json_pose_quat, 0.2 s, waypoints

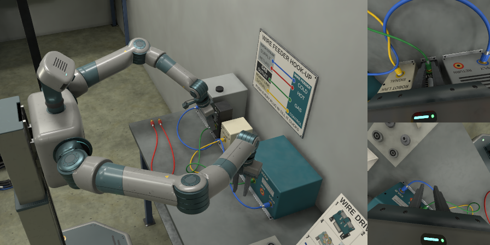R 659 -363 139, 0 0 -100, -66 75 0, 32. L 758 117 67, 31 0 -95, 1 100 0, 18. Base. Camera 51 -1278 1364, 29 72 -63, 93 -37 0
{"right": {"position": [0.659, -0.363, 0.139], "rotation": [0.000, -0.350, 0.937, 0.000], "gripper": 0.032}, "left": {"position": [0.758, 0.117, 0.067], "rotation": [0.159, 0.004, 0.987, 0.002], "gripper": 0.018}, "base": [0.000, 0.000, 0.000]}

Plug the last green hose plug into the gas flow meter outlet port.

{"left": {"position": [0.762, 0.117, 0.066], "rotation": [0.169, 0.006, 0.986, 0.000], "gripper": 0.000}}
